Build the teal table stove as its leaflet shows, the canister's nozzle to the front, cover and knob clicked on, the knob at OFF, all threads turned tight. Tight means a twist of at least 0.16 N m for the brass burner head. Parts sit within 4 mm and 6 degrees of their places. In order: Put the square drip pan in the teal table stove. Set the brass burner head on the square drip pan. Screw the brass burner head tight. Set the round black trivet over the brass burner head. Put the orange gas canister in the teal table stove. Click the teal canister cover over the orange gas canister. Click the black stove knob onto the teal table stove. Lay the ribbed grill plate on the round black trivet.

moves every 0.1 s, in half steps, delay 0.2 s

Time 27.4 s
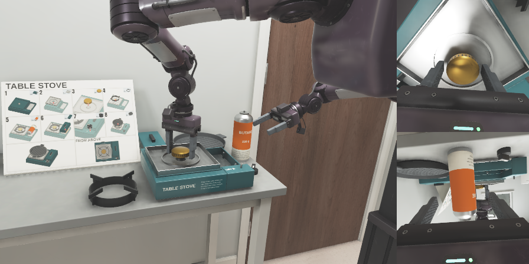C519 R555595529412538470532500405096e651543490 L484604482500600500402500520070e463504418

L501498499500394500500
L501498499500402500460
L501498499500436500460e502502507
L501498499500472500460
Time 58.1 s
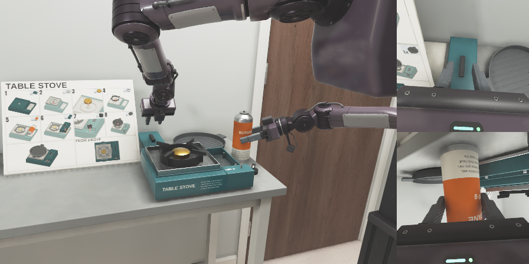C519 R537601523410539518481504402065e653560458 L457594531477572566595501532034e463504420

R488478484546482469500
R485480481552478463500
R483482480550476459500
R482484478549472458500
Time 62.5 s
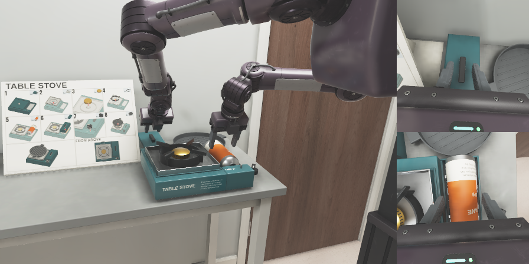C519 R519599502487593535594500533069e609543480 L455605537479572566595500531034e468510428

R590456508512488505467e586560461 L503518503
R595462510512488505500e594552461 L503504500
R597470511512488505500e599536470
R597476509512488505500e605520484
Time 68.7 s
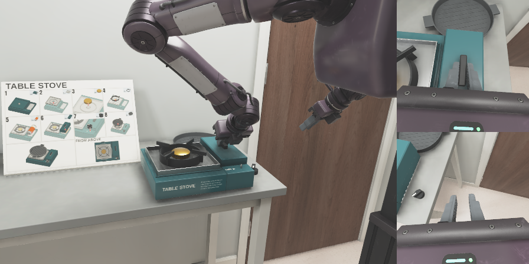C519 R587587509461577551579500561022e694517484 L518601502478571567595500531013e467508429

L502494494
hold
L500496497
L499494499
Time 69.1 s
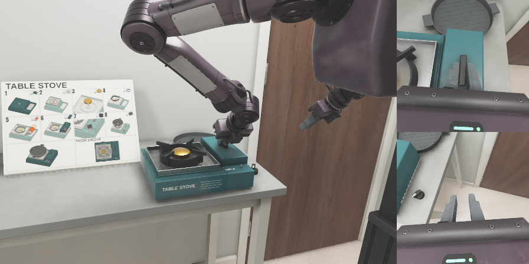C519 R587586509461577551579500561022e695517484 L518600502479572566595500531013e467508428

L500476497
L501454496
L500444494
L500448494
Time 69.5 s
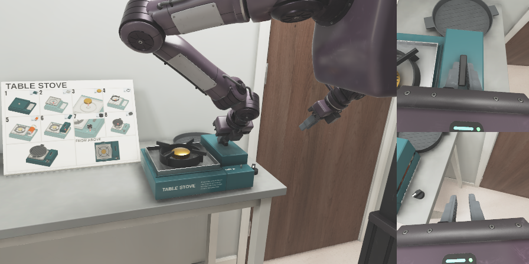C519 R587586509461577551579500561022e695517484 L518595502479572566595500531013e465507425

L500468497
hold
hold
hold
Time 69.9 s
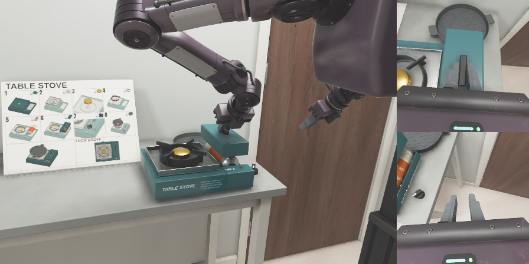C519 R587586509461577551579500561022e695517484 L518588501479572566595500531013e464505421

hold
L503522497500498500500
L501544496
L500548497
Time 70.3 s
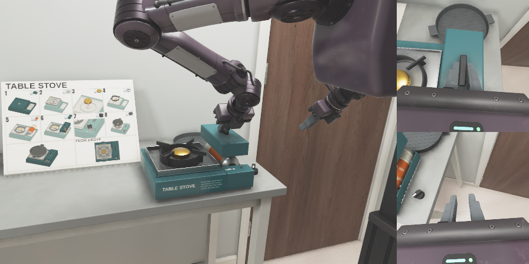C519 R587586509461577551579500561022e695517484 L518590502478572566595500531013e464506422

L500538500
L501528499
L500520497
L500514497
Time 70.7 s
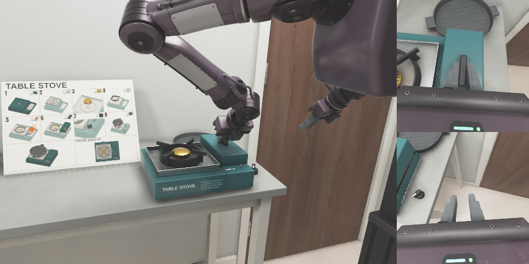C519 R587586509461577551579500561022e695517484 L518599502478572566595500532013e466508427

L501512501
L500516503
L499522504
L497528506
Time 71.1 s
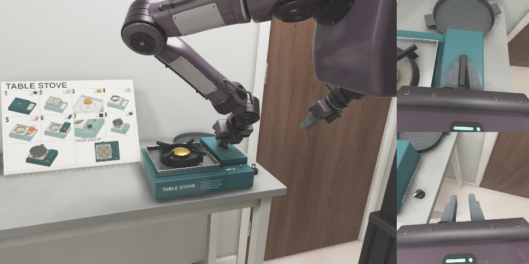C519 R587586508461576551579500561022e694517484 L518601502477572566595500532013e467509428

L498530509
L498532509
hold
hold
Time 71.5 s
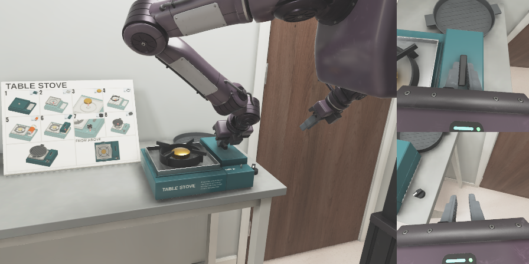C519 R587586508461576551579500561022e694517484 L518601501477571567595500532013e467509428

L499522504
L501514501
L501504499
L504496496
L504494496
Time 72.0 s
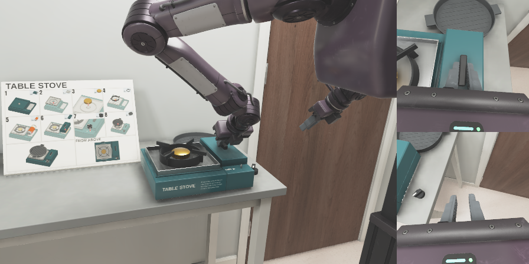C519 R587587509461577551579500561022e694517484 L518601501477571567595500532013e467509428

hold
hold
hold
L503496497500500500517
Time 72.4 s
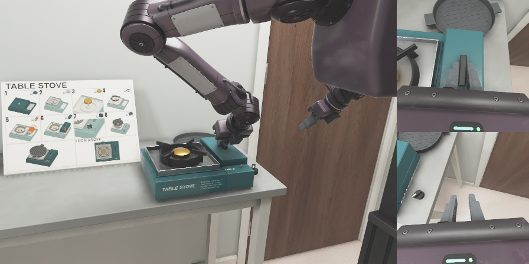C519 R587586509461577551579500561022e695517484 L518601501478572566595500532013e467509427

L503498497
L501500499
hold
hold
hold
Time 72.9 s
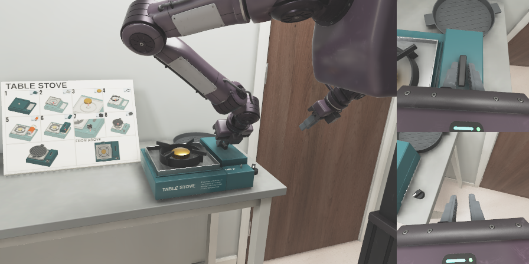C519 R587586509461577551579500561022e695517484 L518601502478572566595500532030e467509427

L500500497
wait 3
L500500497
hold
L498500496
hold
hold
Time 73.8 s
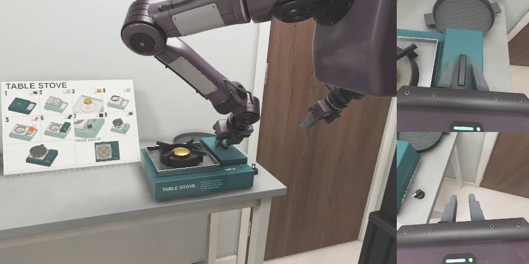C519 R587586509461577551579500561022e695517484 L518601501478572566595500532030e467509427

hold
L505476491497502500497
L515456486494506500500e486486477
L528462487487516499500e493494483
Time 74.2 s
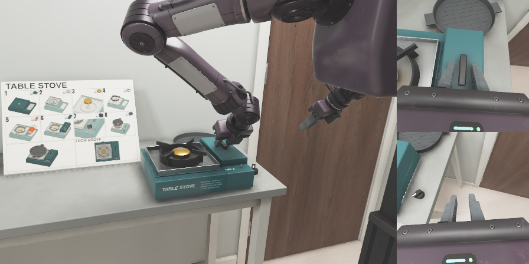C519 R587587509461577551579500561022e695517484 L518599501478573565595500532030e466508426

L536480489480522498500e503510494
L540494488476524500500
L543500488476526500500
L543504488476526500500
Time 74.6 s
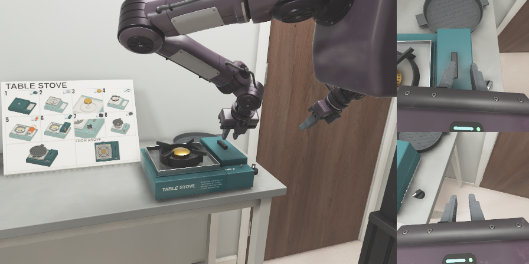C519 R587586509461577551579500561022e695517484 L527594498489582556599503514027e466509425

L543506488476526500500
L542510486476526500500
L542512486476526500500
L539514486476524500500
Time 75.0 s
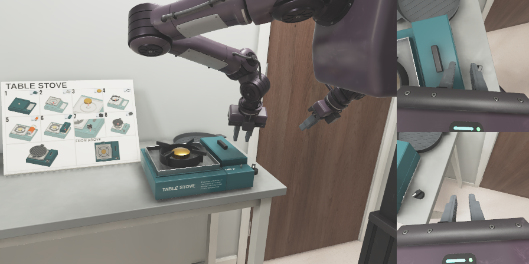C519 R587586509461577551579500561022e694517484 L536596496499591542600504494027e470511433

L537516485476524500500
L532518488479522500500
L524516492484518499500
L511508494493510499500
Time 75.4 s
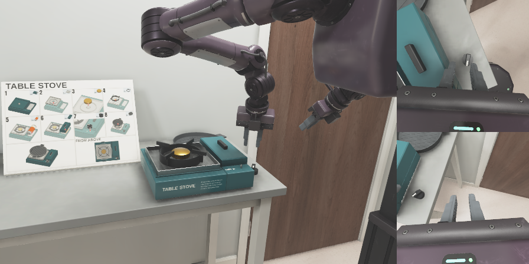C519 R587586509461577551579500561022e694517484 L544600493505596526597501476027e475512442

hold
hold
hold
L504532504
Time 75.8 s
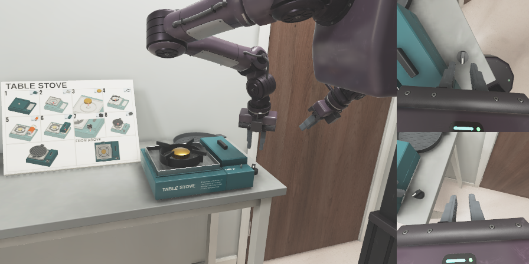C519 R587586509461577551579500561022e695517484 L544600493506597524596500474027e476512443

L505564510497500500500
L503568508
L502556507500502500500
L501546501
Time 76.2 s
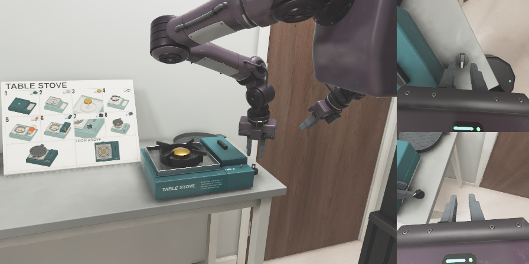C519 R587587509461577551579500561022e695517484 L545611495506597522596500474027e479517444

L501538499503500500473
L499522499
L499508499
hold
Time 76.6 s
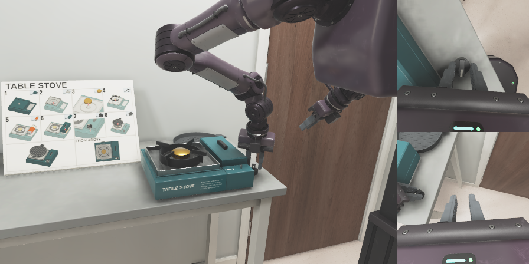C519 R587586509461577551579500561022e695517484 L545619496506597523596500473027e481520444

hold
hold
hold
hold
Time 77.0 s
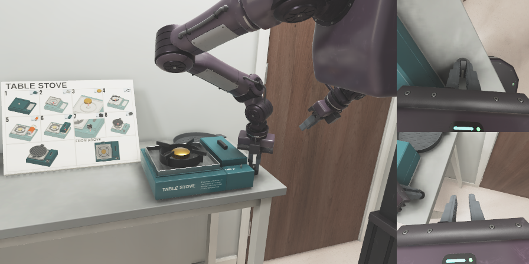C519 R587586509461577551579500561022e695517484 L545619495506597523596500473011e481521444

hold
L500476497500506500500
L498452496500514500500
L497440492500524500500
L495438488500532500500
L494436486500536500500e477454496
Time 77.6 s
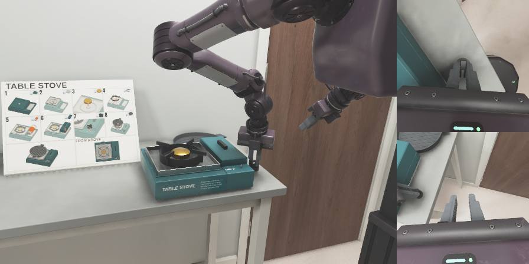C519 R587586509461577551579500561022e695517484 L545613495508597523594500466011e478516443

L492438482499536499500
L489440479497536500500
L487442475500536500500
L481450467500536500500
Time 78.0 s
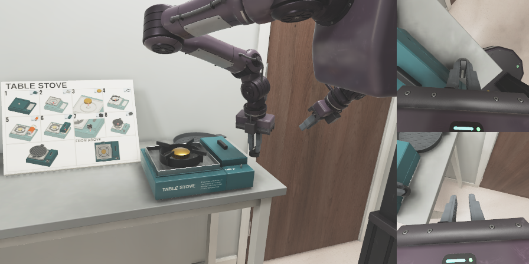C519 R587586509461577551579500561022e695517484 L544599492514597520582500442011e473507441

L476462457500536500500
L473482452500536500500
L469502448500536500500
L470520449500536500500
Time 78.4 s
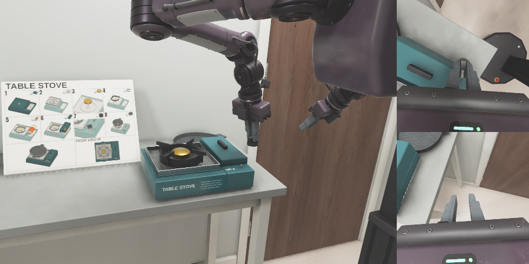C519 R587586509461577551579500561022e695517484 L539589484519597515562500422011e467501432

L475530453499536499500
L476532460499530499500
L481526470500524500500
L490514481500514500500
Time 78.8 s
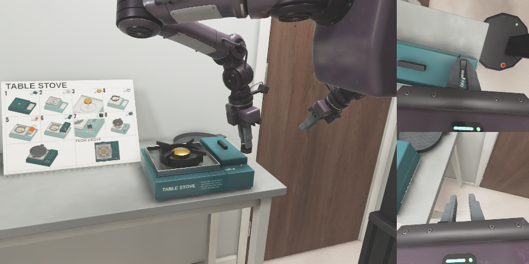C519 R587586509461577551579500561022e695517484 L533594474523597509539500408011e463501422

L498504493
hold
hold
hold
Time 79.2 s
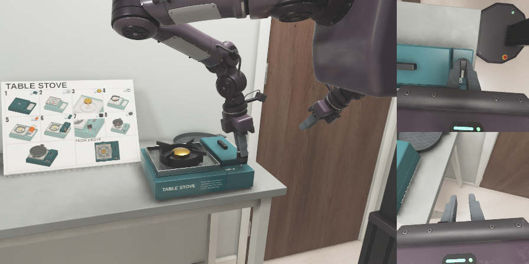C519 R587586509461577551579500561022e695517484 L531597471524597507531499405011e463501421

hold
L499518499500502503500
L500536500502502504500
L501534499
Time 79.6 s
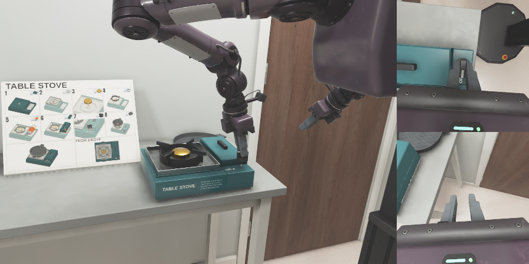C519 R587586509461577551579500561022e694517484 L531599471523597507531500405011e463502422

L501522499
L501516499
L503516500
L501520501
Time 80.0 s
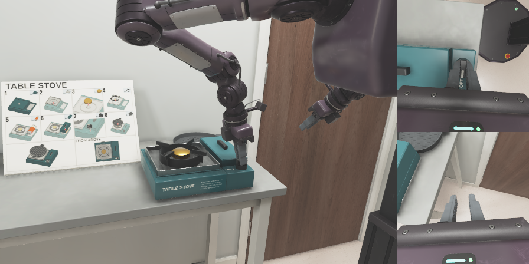C519 R587586509461577551579500561022e694517484 L531604471522597507530500405011e464504422

L503526500
hold
hold
L503526500
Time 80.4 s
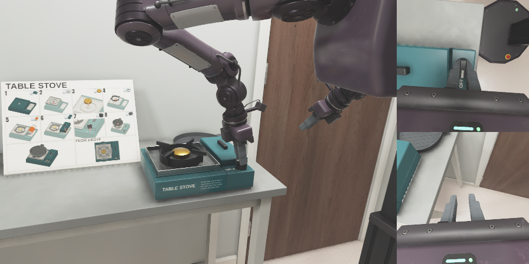C519 R587586508461576551579500561022e694517484 L531604471522597508531501405011e464504423

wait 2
L503518500
L501510499
L501500499
L499494499
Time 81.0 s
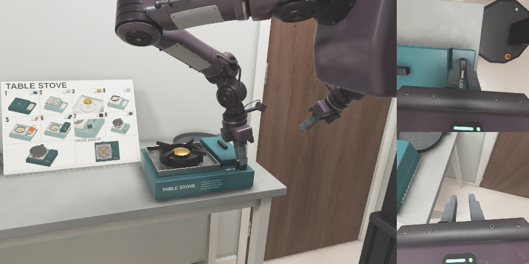C519 R587587509461577551579500561022e694517484 L531604471522597508530500405011e464504423

L499492499
hold
hold
hold
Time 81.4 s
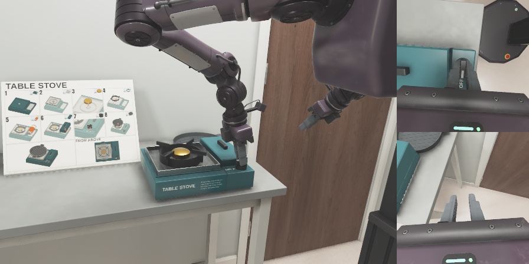C519 R587586509461577551579500561022e695517484 L531604471522597507530500405011e464504422

L501496499500500503510
L501498499500500503508
hold
hold
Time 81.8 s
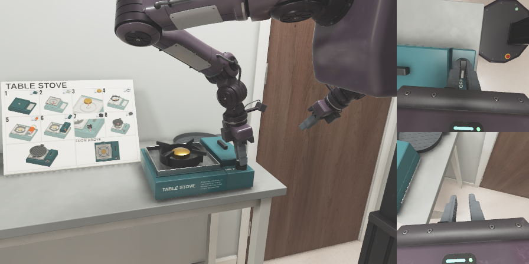C519 R587586509461577551579500561022e695517484 L531604471522597508531501405013e464504422

R501500499
hold
hold
hold
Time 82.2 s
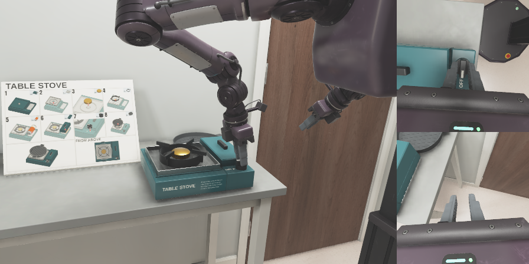C519 R587586509461577551579500561022e694517484 L531604471521597507530501405019e464504423

R471492517500508503500 L499470499
R440486537497516506500 L495442503501496499503e492470491
R422488548496520507500 L479448524503486494500
R417496551496522510500 L464468543504474490500
R414504554496522510500 L458480553505468488500
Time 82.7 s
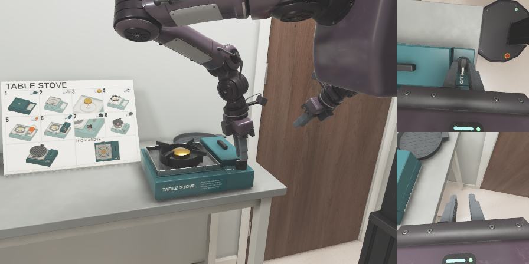C519 R578585515462576553584503555022e684525489 L530596472522597509533501406019e463500420

R415510553498522509500 L457486558508468488500
R417516552498522509500 L455490559508466488500
R418520553496522510500 L455494559508466488500
R420526554496522510500 L453496562508466488500
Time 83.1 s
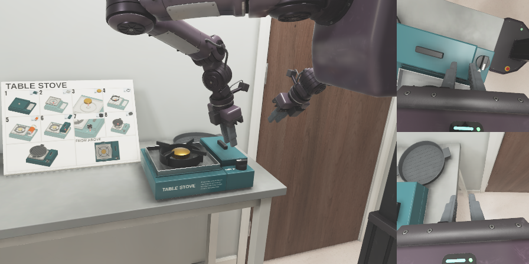C519 R559586527467575557591510540022e663536493 L520592484527594519554501416022e461498415

R421530553496522510500 L454498561508466488500
R422536551499522510500 L454500561508466488500
R428540548499522510500 L454502561508468488500
R440540540498518509500 L455502562508468488500
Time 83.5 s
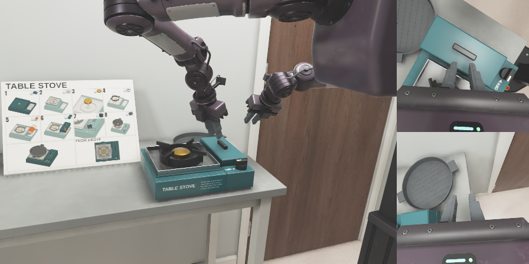C519 R541593539472575560596518523022e642539495 L509592498529591531574499433022e461500413

R456536531499514507500 L455502559508466488500
R478520518500508506500 L455504559508466488500e505510518
L455506559508466488500e506508524
L455506559508466488500e509518526
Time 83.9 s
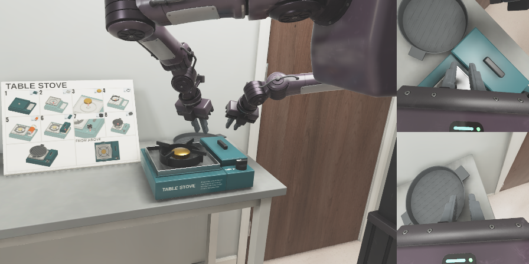C519 R528602547476575562597524510022e627538494 L497593514528585544590493457022e462502416

L454508558508466488500e510522525
L452512557508466488500
L452516557506466490500
L454516558506466490500
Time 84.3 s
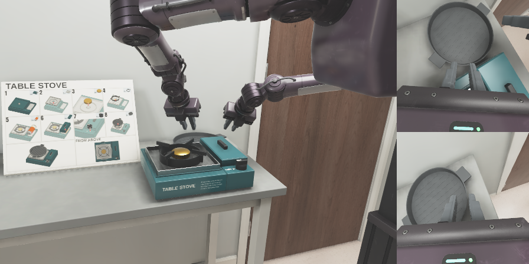C519 R528602547475574562597524510022e628539494 L488595525524581554597487477022e464506421

L456518555509466490500
L460518548508470491500
L470518537507476493500
L484510521504486496500
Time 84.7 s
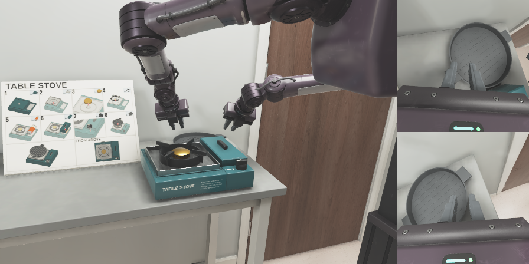C519 R528602547475574562597524510022e628539494 L477600538515576563598479501022e468512427

hold
hold
hold
hold
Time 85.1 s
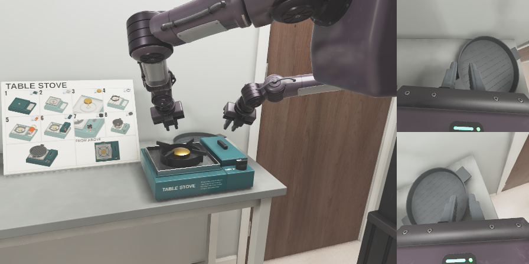C519 R528602547475574562597524510022e628539494 L474602542512574566597476509022e469513429

hold
L503496500
L506496500
hold
hold
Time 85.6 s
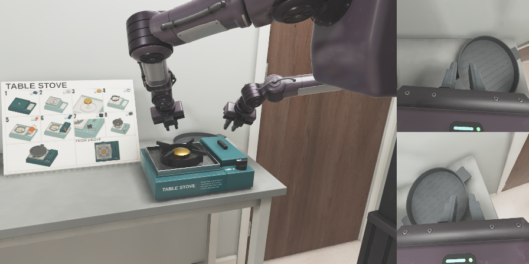C519 R528602547475574562597524510022e628539494 L474602542512574566597476509022e469513429

hold
R496526513 L504526514
R490552526500502500500 L506552527
R489558528 L507558525
R493548523 L504550520
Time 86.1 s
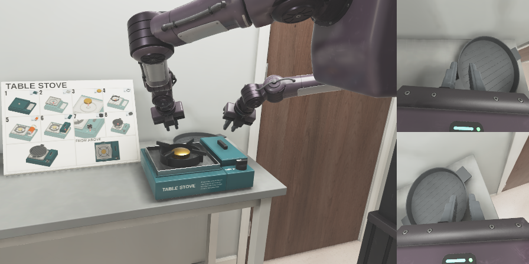C519 R527606549475574562597524510022e623538493 L475606544512574566597476509022e473517434

R499540513 L503542511
R500532506501500501478 L505532507500498500478
R501518501 L504518501
R501506499 L504506498
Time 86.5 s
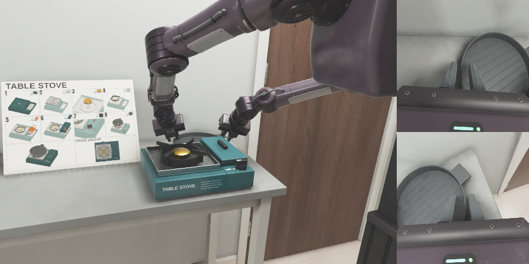C519 R525617554476574562597524509022e616538490 L475617549512574566597476509022e480523440

hold
R504498498
R504498498
hold
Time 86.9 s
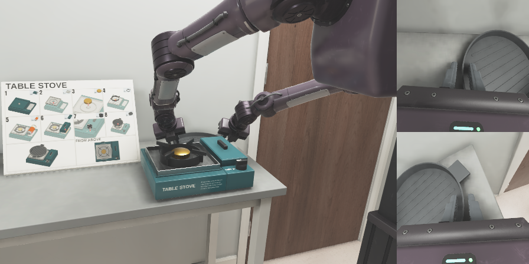C519 R525619554476574563597524509005e615538489 L475619549512574566597476510008e481524441

hold
hold
R506470500 L503470497
R504442498 L501442496
R503422500 L500420497
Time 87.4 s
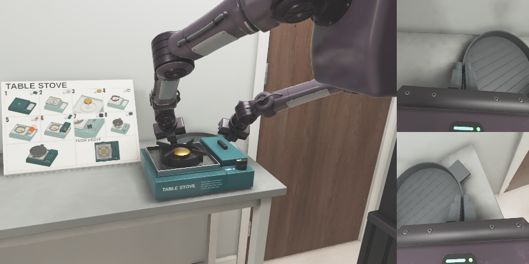C519 R525619554475574562597524510004e616538490 L475619549512575566596476511004e479523440

R504420496 L501418493
R503418494 L500416492
R503418494 L500418492
R501420493 L498418490
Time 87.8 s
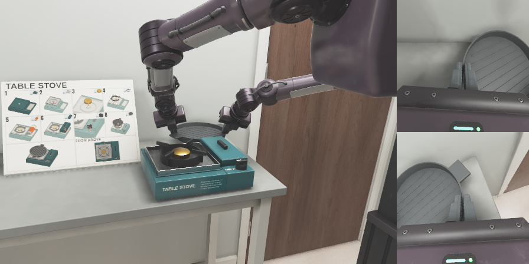C519 R525603553475574562597524509004e623536494 L475603548511575566597476511004e472514434

R500422492 L498420487
R501420487 L498420485
R501420484500500500500 L499420480
R498422487500494500500e495506493 L499420475500496500500
